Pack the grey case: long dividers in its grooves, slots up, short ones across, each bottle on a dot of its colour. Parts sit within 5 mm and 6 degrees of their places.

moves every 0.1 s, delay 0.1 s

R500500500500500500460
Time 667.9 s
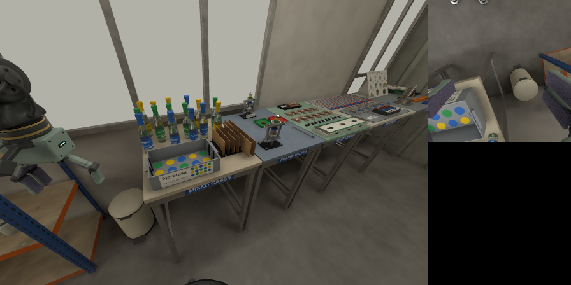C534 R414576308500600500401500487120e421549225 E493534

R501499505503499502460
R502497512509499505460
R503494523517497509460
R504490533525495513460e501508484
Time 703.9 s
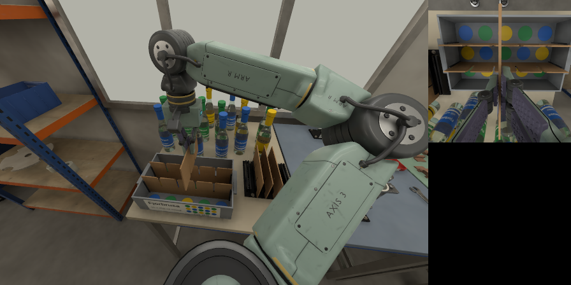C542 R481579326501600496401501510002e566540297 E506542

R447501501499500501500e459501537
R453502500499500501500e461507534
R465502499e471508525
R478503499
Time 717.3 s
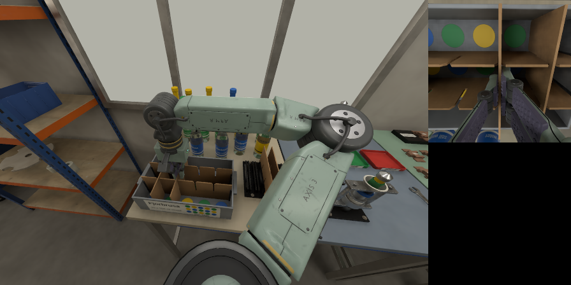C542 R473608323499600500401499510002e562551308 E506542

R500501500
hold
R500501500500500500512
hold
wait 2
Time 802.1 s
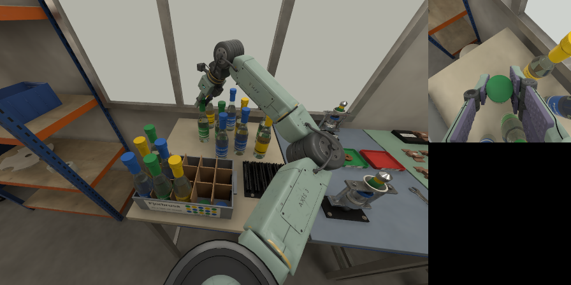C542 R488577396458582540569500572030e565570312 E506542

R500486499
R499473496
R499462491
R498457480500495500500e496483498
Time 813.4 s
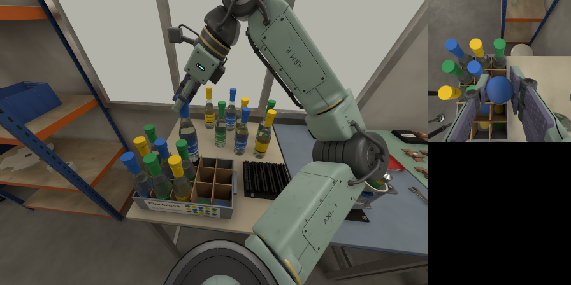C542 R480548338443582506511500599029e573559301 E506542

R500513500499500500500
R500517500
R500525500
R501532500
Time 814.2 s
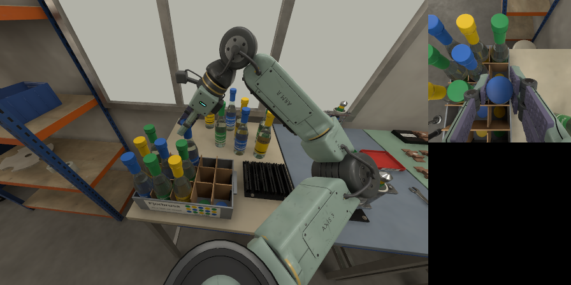C542 R480569338442582506511500599029e577573299 E506542

R500514500
R500509499
R500504499
hold
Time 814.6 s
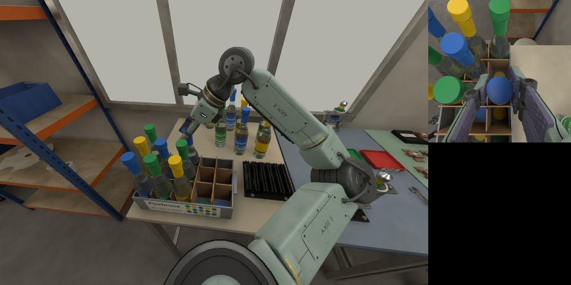C542 R480575338443582506511501599029e579578298 E506542

hold
hold
R500499500500500500500
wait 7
R500500500500500500516
hold
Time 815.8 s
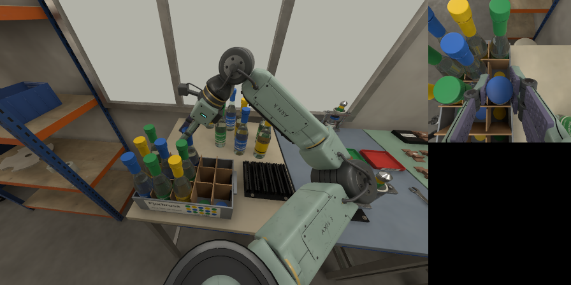C542 R480575338443582506511500599029e579578298 E506542

hold
hold
hold
hold
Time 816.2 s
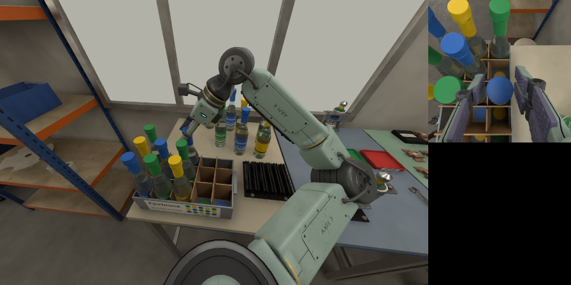C542 R480575338443582506511500599046e579578298 E506542

R500499500
R500493500
R501485500
R501473501
R502465504499501500500
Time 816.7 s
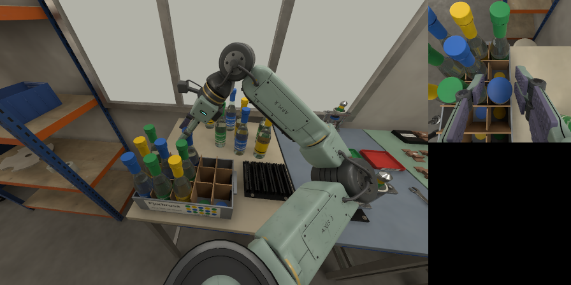C542 R480572338443582506511500599046e578576299 E506542

R507469512499504500500
R513481524500509500500
R522492537500514500500
R527498546500517500500
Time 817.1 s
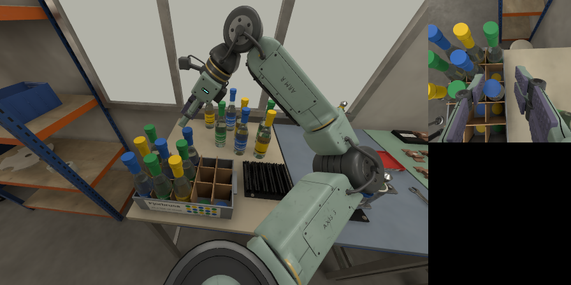C542 R483560343443582509517501599046e576568300 E506542

R530500550500519500500
R530501550501519500500
R531501552501520499500
R530501551501519499500
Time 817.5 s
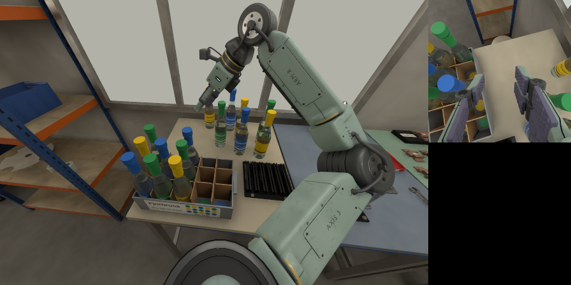C542 R494560363447582522540502591046e577565298 E506542

R528500549501519499500
R525501542501517499500
R518500531501512500500
R512500520501508500500
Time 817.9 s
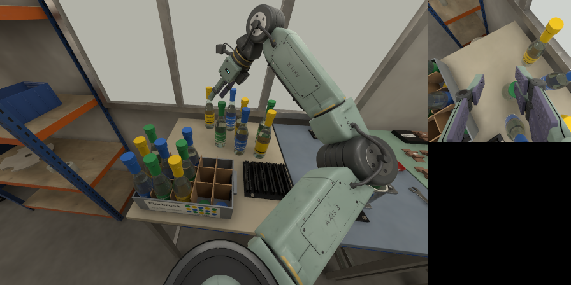C542 R506560382455582535562501578046e575561299 E506542

R505500509
hold
hold
R500505500
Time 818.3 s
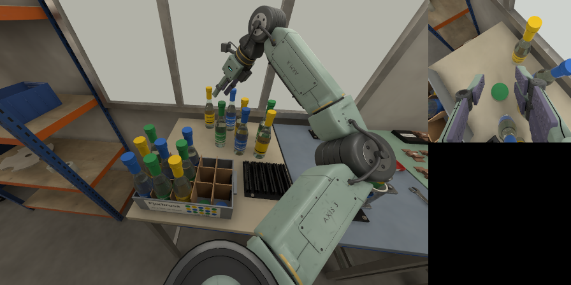C542 R509560387457582538568501574046e574560300 E506542

R500511500
R500520500
R500527500501500500500
R500529500
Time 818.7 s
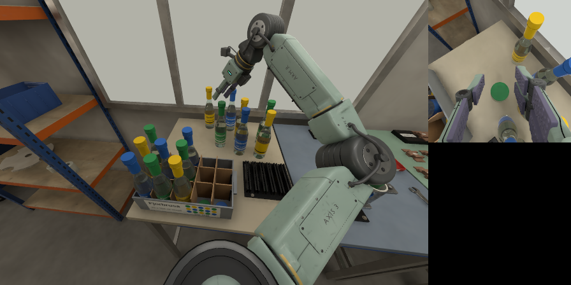C542 R509564387458582538568501574046e575563299 E506542

R500525500
R500519500
R500514500
R500507500
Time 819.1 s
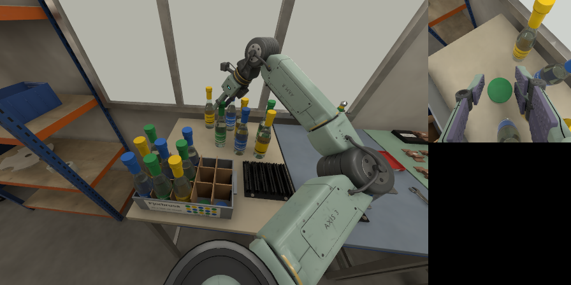C542 R509575387458582539568500574046e578569298 E506542

hold
hold
R500499500500500500460
R500499500500500500460
R500500500500500500460
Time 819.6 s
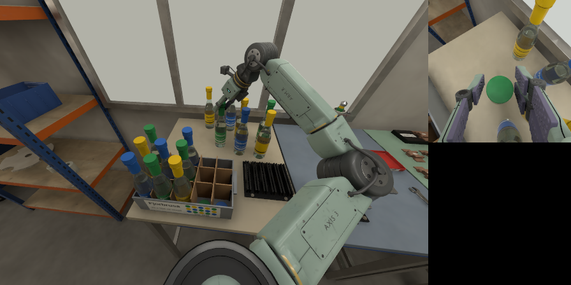C542 R509577387458582539568500574045e578570297 E506542

R500500500500500500460
hold
hold
hold
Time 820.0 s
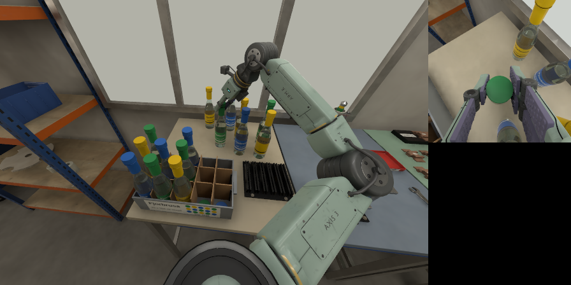C542 R509576387458582539568500574030e578570297 E506542

hold
R500499499
R500494500
R500485500
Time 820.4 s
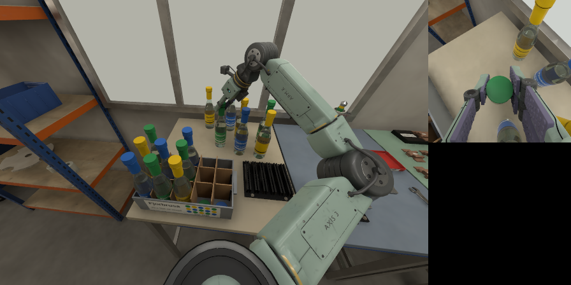C542 R509576387458582539568500574030e578570297 E506542

R500469500
R500456498
R500449494501499499500
R499449487501497500500
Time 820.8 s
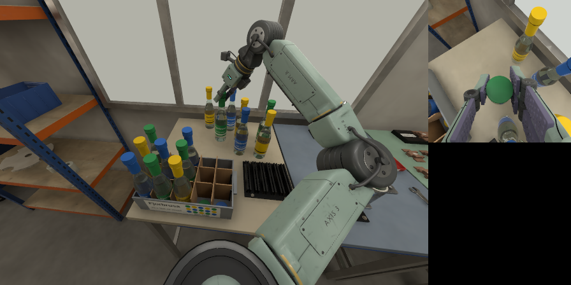C542 R509563387458582539568500574030e576564299 E506542

R497456475501493500500
R496464464500490500500
R494477454500487500500e507500490
R492489448500485500500
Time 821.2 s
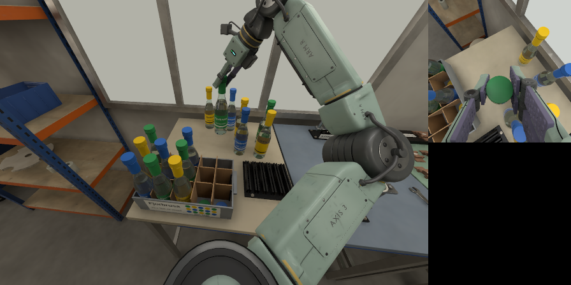C542 R508547376454582534560500580030e574554297 E506542

R490497444500485500500
R489499444500487500500
R488499444500489500500
R487500444500490500500
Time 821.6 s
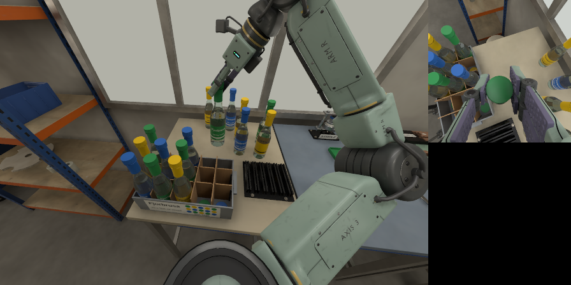C542 R503545353448582525543499590030e579558292 E506542

R487500444499489500500
R486500444499488500500
R486500445500488500500
R486501445500488500500
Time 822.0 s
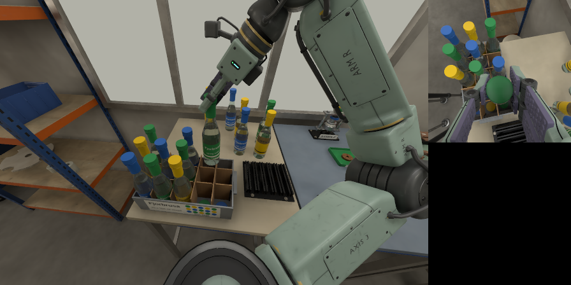C542 R498545330445582517529499596030e583561286 E506542

R487502446500488500500
R489505453499489500500
R492506467499492500500
R495506479500495500500
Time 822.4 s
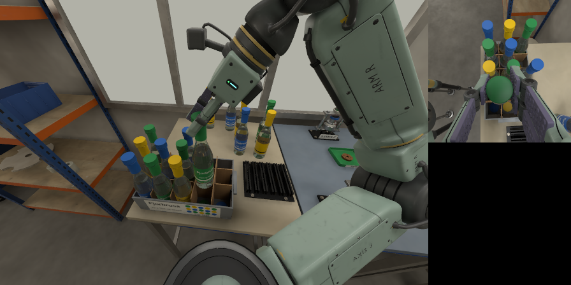C542 R493547309443582508513499599030e585563284 E506542

R498503490500497500500
hold
hold
hold
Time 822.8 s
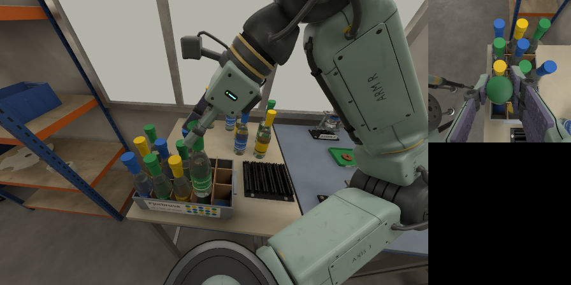C542 R492548306443582506510500600030e585565284 E506542

R500503500
R500507500500500501500
R500513500
R501517500
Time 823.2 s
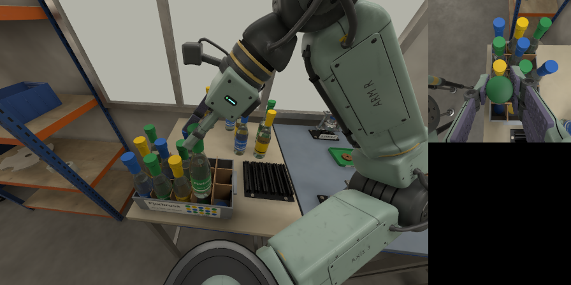C542 R492550306442582506510499600030e586566284 E506542

R500525500
R500532500
R500536499
R501537499
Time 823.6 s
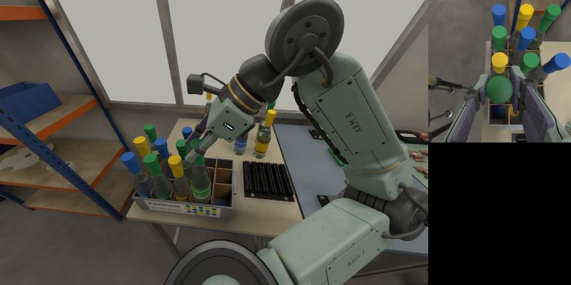C542 R492562306442581506510499600030e587575283 E506542

R501529499
R501522500
R500513500
R500509500
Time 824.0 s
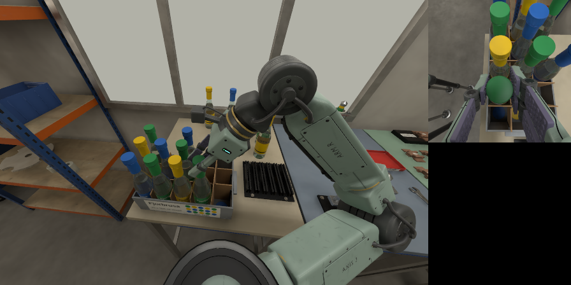C542 R492574306442581506510500600030e589586280 E506542

hold
hold
R501502500
hold
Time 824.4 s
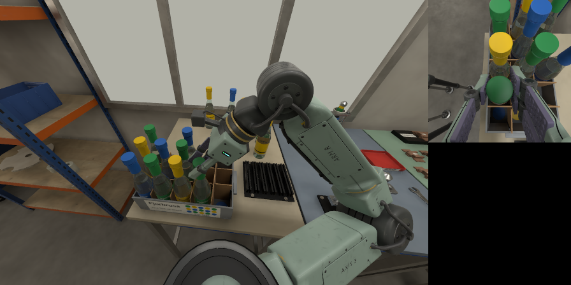C542 R492575306442581506510500600030e589588280 E506542

R500499500500500500500
hold
hold
hold
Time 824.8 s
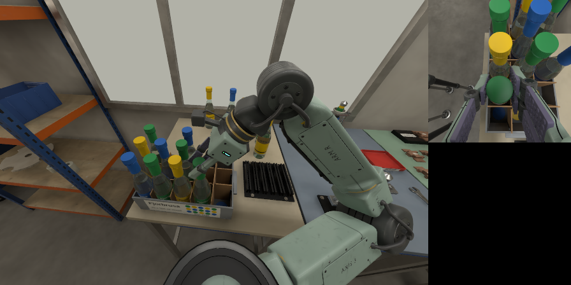C542 R492575306442581506510500600030e589588280 E506542

R500500500500500500516
hold
hold
hold
hold
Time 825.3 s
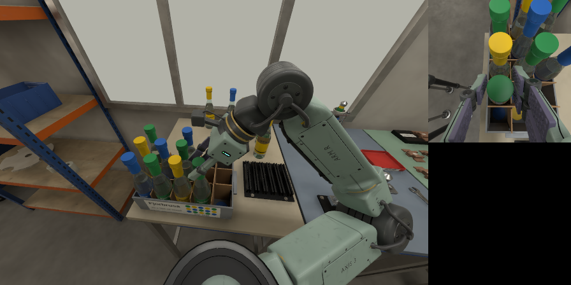C542 R492575306442581506510500600042e589588280 E506542

hold
hold
R500496500
R501491500
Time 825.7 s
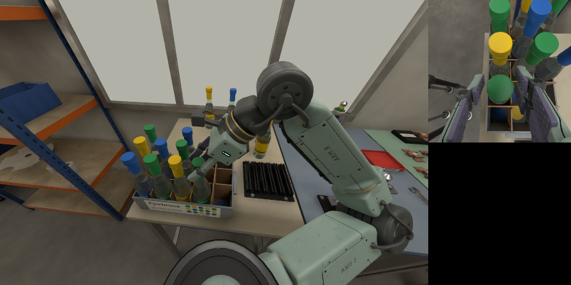C542 R492575306442581506510500600046e589588280 E506542

R501479500
R500468500
R501467507500503500500
R504475517500506500500
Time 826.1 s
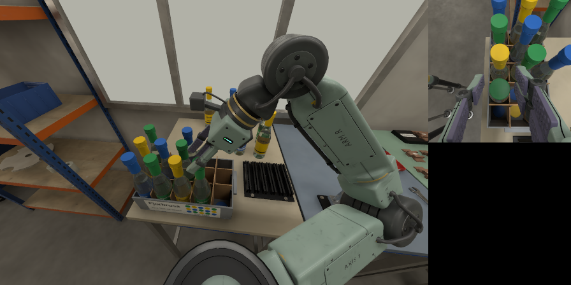C542 R492565306442582506510500599046e588581282 E506542

R509486531500510500500
R512494543500513500500
R514499551500516500500
R515501554500517500500
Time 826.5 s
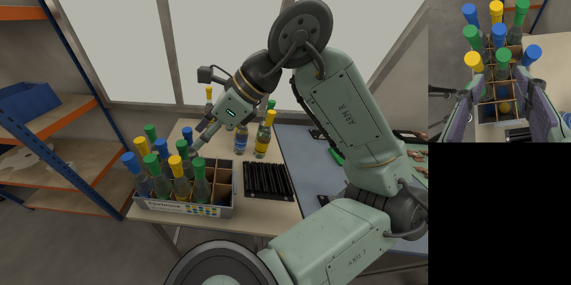C542 R496560320444582514525500597046e587574283 E506542

R516501555500518500500
R516501554500517500500
R516500555501518500500
R516501555501518500500
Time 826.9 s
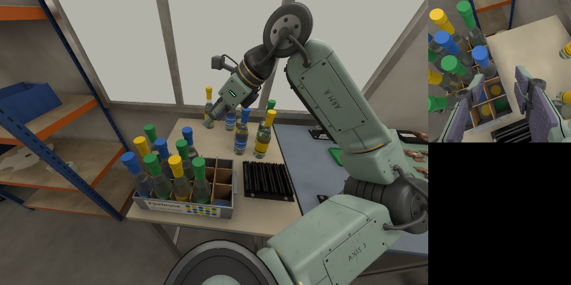C542 R502560342449582526547501588046e586571284 E506542

R515500554501518500500
R516500553501517499500
R516500554501518499500
R516501555501518500500
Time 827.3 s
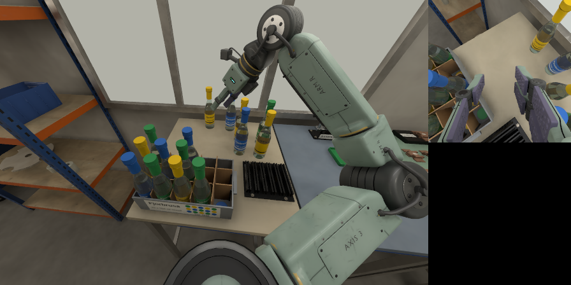C542 R508560364457582538567501574046e584566288 E506542

R515501554501518500500
R515500553501517500500
R515500554501517500500
R516500553501518500500
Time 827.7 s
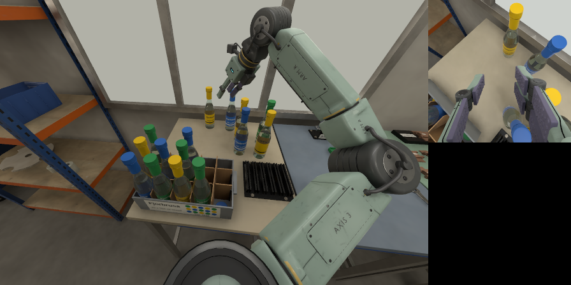C542 R515560386467582547583501556046e578560294 E506542

R516500554501518499500
R516500554501518499500
R514501551501516499500
R513501546501515500500
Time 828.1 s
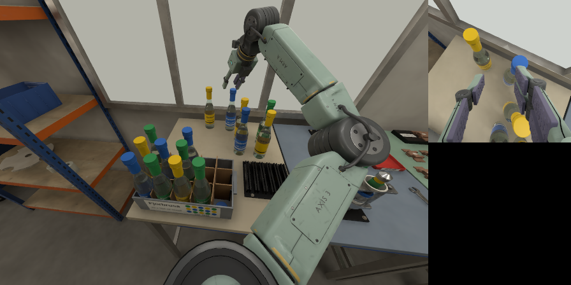C542 R521560408480583553594501534046e569554303 E506542

R510500535501512500500
R507500523502508499500
R503500512502504499500
R502500505501502500500
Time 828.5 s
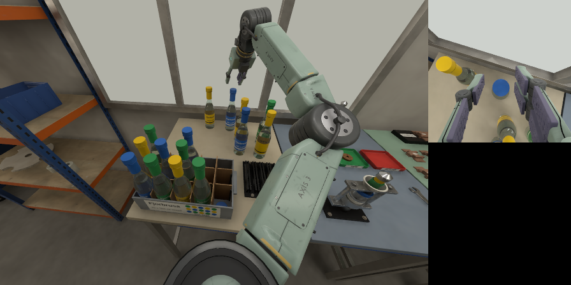C542 R525560421488582556598500521046e559551311 E506542

R500500501
hold
hold
R500504500
R499509500
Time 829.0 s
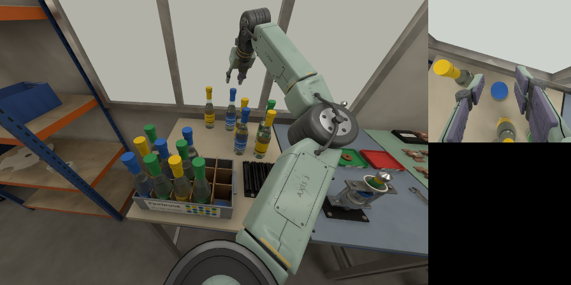C542 R525560422488582556598501520046e559551311 E506542

R499518500
R499526501500500499500
R500528501
R500526500500499500500
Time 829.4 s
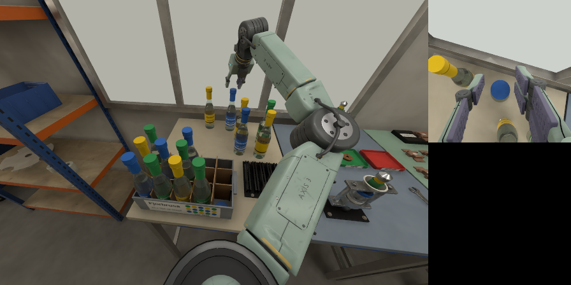C542 R524567422489582556598500520046e561554311 E506542

R500520499
R500514500e504511501
R500508500
hold
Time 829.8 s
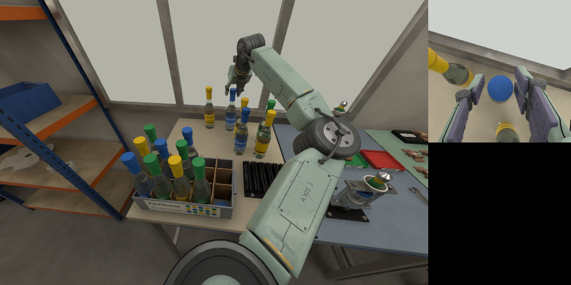C542 R524576422488582556598500520046e564559310 E506542

hold
R500499500500500500460
R500500500500500500460
R500500500500500500460
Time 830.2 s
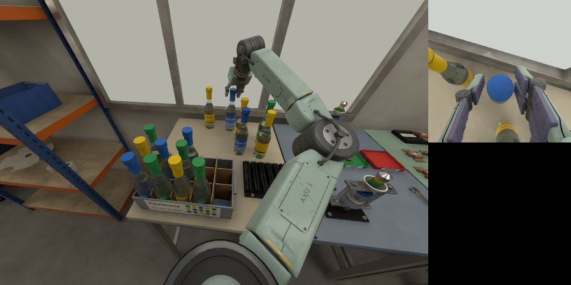C542 R524576422488582556598500520044e564560310 E506542

R500500500500500500460
hold
hold
hold
